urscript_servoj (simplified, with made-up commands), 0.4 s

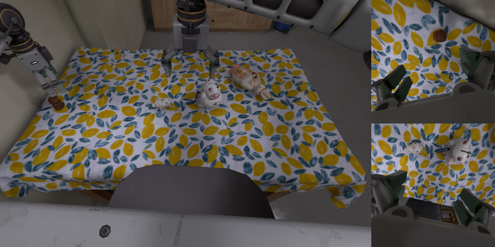R joints 98 22 -84 97 -82 98 -104, 507 18 250, 0 0 -100, 0 -100 0, 112. L joints 38 65 -24 91 -110 105 -38, 554 525 134, 1 1 -100, 77 64 1, 112. Torso joints 250. Camera 98 7 576, 57 3 -82, 6 -100 0
right: servoj([1.7100, 0.3849, -1.4730, 1.6911, -1.4253, 1.7034, -1.8191])
right: rq_move(0)
left: servoj([0.6671, 1.1397, -0.4267, 1.5964, -1.9252, 1.8393, -0.6713])
left: rq_move(0)
set_torso([0.250])

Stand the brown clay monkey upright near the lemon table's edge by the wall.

right: servoj([1.7112, 0.3853, -1.4719, 1.6913, -1.4241, 1.7045, -1.8189])
left: servoj([0.6783, 1.1489, -0.4444, 1.5970, -1.9053, 1.8310, -0.6649])
set_torso([0.249])
